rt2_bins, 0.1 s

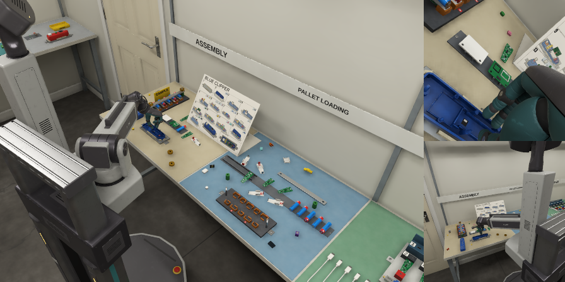R 537 229 883, -12 -8 -99, 97 -23 -10, 10, tips 15 31 122, 23 58 122, 6 55 123, -9 31 79, -18 32 70. Base. Camera -511 -938 2065, 61 45 -65, 59 -81 -1

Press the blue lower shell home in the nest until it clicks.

0 128 128 128 128 128 128 250 128 129 128 128 128 128 128 128 128 128 128 128 128 128 128 128 128 128
